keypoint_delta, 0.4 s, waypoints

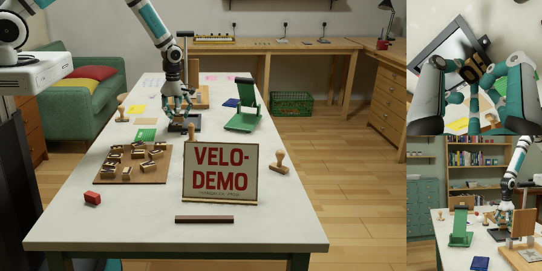R -121 496 1337, 0 100 -1, -100 0 1, 33, tips 0 -44 147, 25 -8 109, 8 13 148, -9 13 148, -25 -8 108. Base. Camera 558, 0 40 91, 100 0 0

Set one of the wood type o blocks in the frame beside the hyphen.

R500507499484501503515501502t500512497i500501500m498492496r502493496l500500500 B500500500
